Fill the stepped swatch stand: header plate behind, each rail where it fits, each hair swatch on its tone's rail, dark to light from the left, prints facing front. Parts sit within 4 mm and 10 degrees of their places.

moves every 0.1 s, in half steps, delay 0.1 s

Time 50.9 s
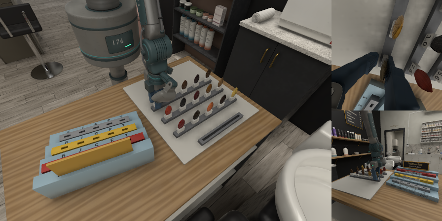C549 R496627369500600499558499418022e473478406

hold
R499498502500500500487
hold
hold
hold
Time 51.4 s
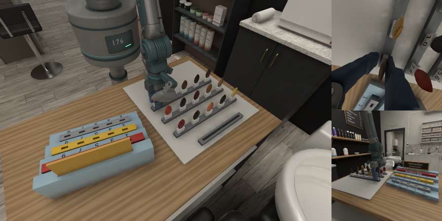C549 R496627369500600499558499418014e473478406

R498496504500500500497
hold
R499498502500500500497
R499498502
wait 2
R499480502
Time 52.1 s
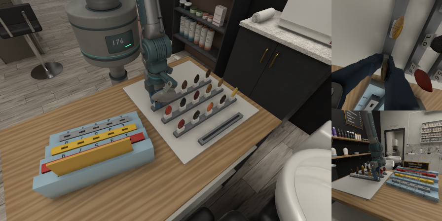C549 R496627369500600499558499418011e473478406

R496464500
R480456492500502500500
R458462481500504500500
R434474466500506500500
R414484456500506500500
